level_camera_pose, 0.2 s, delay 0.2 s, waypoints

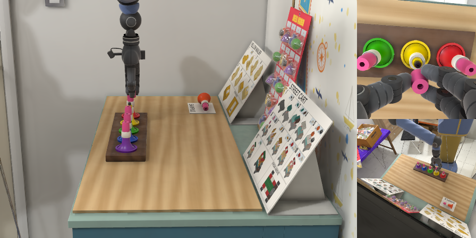R -166 532 1951, 0 100 5, -5 -5 100, 10, tips 0 -16 175, 15 15 177, -15 16 177. Base. Camera 695, 0 31 95, 100 -1 0
R459633738500600505495495600010t500500500i500500500m500500500 B500500500

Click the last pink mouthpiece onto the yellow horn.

R456636738500600505496495600000t500523488i500482492m500481492 B500501500
